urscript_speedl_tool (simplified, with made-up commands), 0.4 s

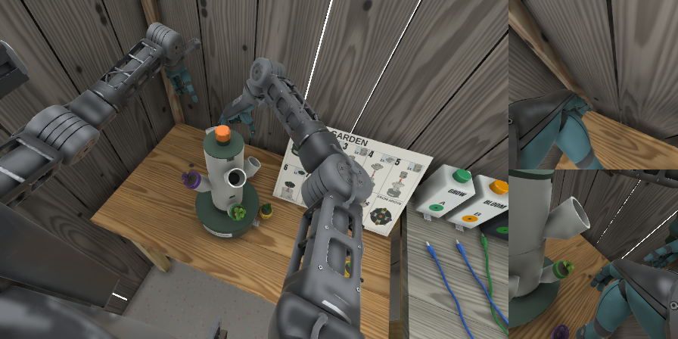R -21 544 561, 15 99 -6, -98 16 14, 73, tips 15 3 124, 23 90 126, 6 91 126, -10 40 66. L -205 521 730, 30 94 -17, 46 -30 -83, 96, tips 16 17 120, 21 -109 123, 4 -112 123, -12 -112 119. Base. Camera 779, 4 79 61, 100 -5 0

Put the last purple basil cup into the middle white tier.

right: speedl(in_tool([-0.033, -0.045, 0.233, -0.24, 0.00, 0.31]), a=5)
right: rq_move(61)
right: set_thumb([0.000, 0.000, 0.000])
right: set_index([0.000, 0.000, 0.000])
right: set_middle([0.000, 0.000, 0.000])
right: set_ring([0.000, 0.000, 0.000])
left: speedl(in_tool([0.000, 0.000, 0.000, 0.00, 0.00, 0.00]), a=5)
left: rq_move(0)
left: set_thumb([0.000, 0.000, 0.000])
left: set_index([0.000, 0.000, 0.000])
left: set_middle([0.000, 0.000, 0.000])
left: set_ring([0.000, 0.000, 0.000])
set_base([0.000, 0.000, 0.000])
